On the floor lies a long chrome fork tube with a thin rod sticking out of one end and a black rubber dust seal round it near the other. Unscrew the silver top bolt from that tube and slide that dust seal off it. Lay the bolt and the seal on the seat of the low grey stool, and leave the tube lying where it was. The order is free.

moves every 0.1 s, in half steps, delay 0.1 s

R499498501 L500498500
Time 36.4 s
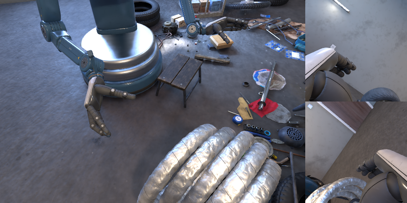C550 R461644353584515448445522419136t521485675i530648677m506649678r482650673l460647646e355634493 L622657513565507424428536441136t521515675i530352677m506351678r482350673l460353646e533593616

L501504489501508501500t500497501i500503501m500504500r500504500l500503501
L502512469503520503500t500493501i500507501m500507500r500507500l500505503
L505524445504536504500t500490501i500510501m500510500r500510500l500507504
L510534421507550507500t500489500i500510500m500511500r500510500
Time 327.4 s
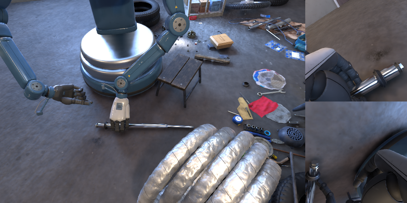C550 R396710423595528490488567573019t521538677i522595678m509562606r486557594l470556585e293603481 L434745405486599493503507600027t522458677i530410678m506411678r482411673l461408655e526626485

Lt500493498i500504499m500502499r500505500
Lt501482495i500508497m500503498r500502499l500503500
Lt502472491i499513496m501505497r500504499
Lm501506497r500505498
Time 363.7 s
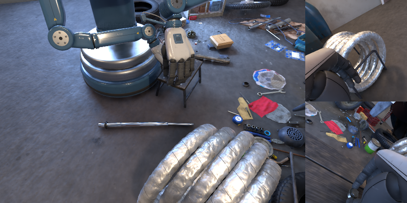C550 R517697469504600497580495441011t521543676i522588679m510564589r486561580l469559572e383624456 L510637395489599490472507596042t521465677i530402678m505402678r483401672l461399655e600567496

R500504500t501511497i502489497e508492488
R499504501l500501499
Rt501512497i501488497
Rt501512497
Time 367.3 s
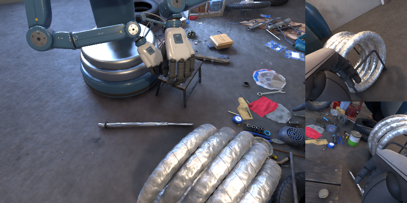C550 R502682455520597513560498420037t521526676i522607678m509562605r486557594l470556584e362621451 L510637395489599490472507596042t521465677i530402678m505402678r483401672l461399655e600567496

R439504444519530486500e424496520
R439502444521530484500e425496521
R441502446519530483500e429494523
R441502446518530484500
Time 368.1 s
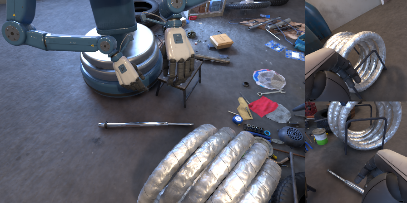C550 R478683432549583526523516404037t521526676i522607678m509562605r486557594l470556584e331619461 L510637395489599490472507596042t521465677i530402678m505402678r483401672l461399655e600567496

R441506448519530486500 L481538506500504500500
R440508454519530486500 L474550507500504500500
R440510460519530486500 L468564510499506499500e481534490
R440512463518530484500 L462574512499508499500e475540490
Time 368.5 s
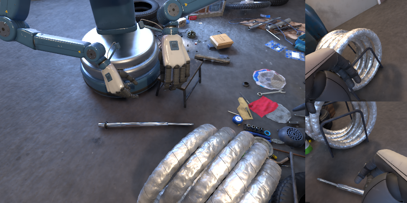C550 R467685422564573525504529404037t521526676i522607678m509562605r486557594l470556584e321616466 L505646396488599490475506597042t521465677i530402678m505402678r483401672l461399655e598571496

R442514466519530483500 L461580511500508500500e472544493
R441518470521530484500 L458582513499508501500e469546495
R442520474519530486500 L460582512499506501500e469546495
R440520478519528486500 L461582513499506501500e468548497
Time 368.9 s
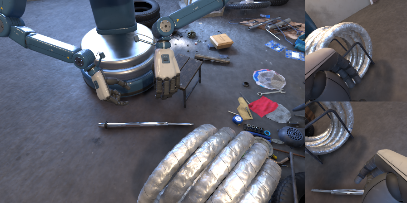C550 R455688414576562520488544411037t521526676i522607678m509562605r486557594l470556584e312614473 L497664398488599491481506598042t521465677i530402678m505402678r483401672l461399655e593580494

R443522481519528486500 L460580512497508500500e465548497
R442522480519530486500 L461582513499508499500e463548498
R443522484519530486500 L460580512500506500500e462546496
R443524484519530486500 L461582513499506501500e460546498
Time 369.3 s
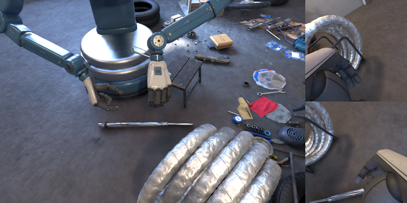C550 R443692409586550511476558422037t521526676i522607678m509562605r486557594l470556584e306613480 L489681400488599492486506599042t521465677i530402678m505402678r483401672l461399655e585590493

R443524484519530486500 L460582512497508500500e462544499
R446522484518530484500 L462582512497508500500e459544499
R444522483519530486500 L461580511499508501500e456544499
R444522483519530486500 L461580513499506501500e455544500
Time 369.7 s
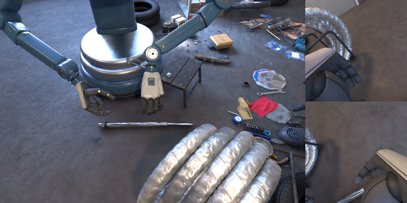C550 R432696405592539498468571438037t521526676i522607678m509562605r486557594l470556584e302612487 L480699403487599492492507599042t521465677i530402678m505402678r483401672l461399655e577599492

R444522483519530486500 L462578512497506500500e453542499
R444524486521528484500 L467578511497506500500
R446522484521528484500 L473572508499506501500
R446522484519530486500 L477566507499504501500
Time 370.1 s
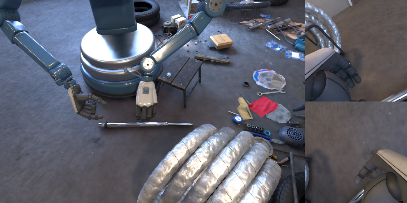C550 R420701400594530483466583457037t521526676i522607678m509562605r486557594l470556584e299611492 L473716405487599493497507600042t521465677i530402678m505402678r483401672l461399655e568607492

R446520484519530486500e492496512 L483560505e460528501
R446520484519528486500e491492505 L487556504499502499500
R447520483519528486500e491494505 L494550503
R448522487521528487500e493496507 L499546501
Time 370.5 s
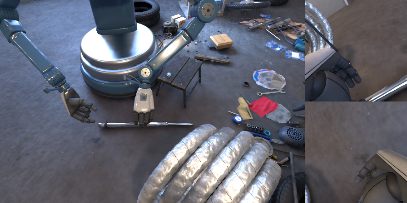C550 R408705396591523467468592477037t521526676i522607678m509562605r486557594l470556584e297610495 L469729406487599493500507600042t521465677i530402678m505402678r483401672l461399655e560613492

R453518486519526488500e496496504 L500538500
R462514488515522489500e496496501 L500530500
R472510490509516492500 L500522500
R481506493506512495500 L503516500
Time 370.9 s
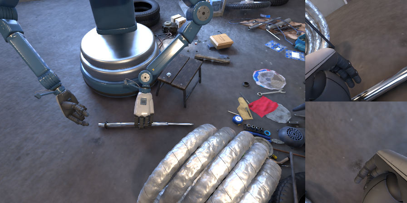C550 R399709393586520453475597494037t521526676i522607678m509562605r486557594l470556584e296609496 L469737406487599493500507600042t521465677i530402678m505402678r483401672l461399655e555616492

R489502497 L501508501
R497500500503502500500
hold
L499496499
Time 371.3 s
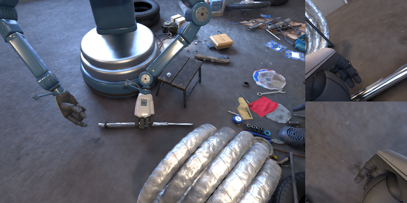C550 R397710392585520451476597498037t521526676i522607678m509562605r486557594l470556584e295609496 L469739406487599493499507600042t521465677i530402678m505402678r483401672l461399655e553618493

hold
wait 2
L501498499
hold
hold
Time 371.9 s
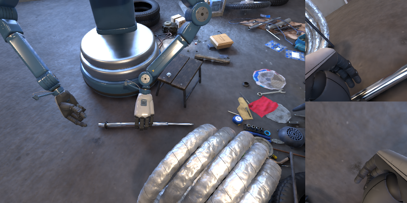C550 R397710392585520451476597498037t521526676i522607678m509562605r486557594l470556584e295609496 L469739406487599493499507600042t521465677i530402678m505402678r483401672l461399655e553618493

hold
L501502501
L503508503
L504516504
L505520506
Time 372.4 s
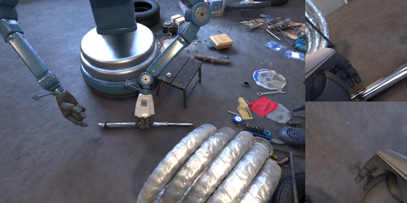C550 R397710392585520451476597498037t521526676i522607678m509562605r486557594l470556584e295609496 L470741406487599493500507600042t521465677i530402678m505402678r483401672l461399655e553618493

L504520504
L503516503
L501512501
L501508501500498500500
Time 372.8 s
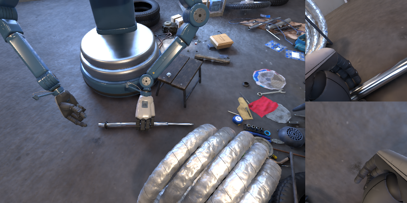C550 R397710392585520451476597498037t521526676i522607678m509562605r486557594l470556584e295609496 L470745407487599493499507600042t521465677i530402678m505402678r483401672l461399655e551620494

hold
hold
Lt500497500i500505500m500503500r500503500l500504500
Lt500495500i500506500m500505500r500504500l500505500
Li500506500r500504500l500505500
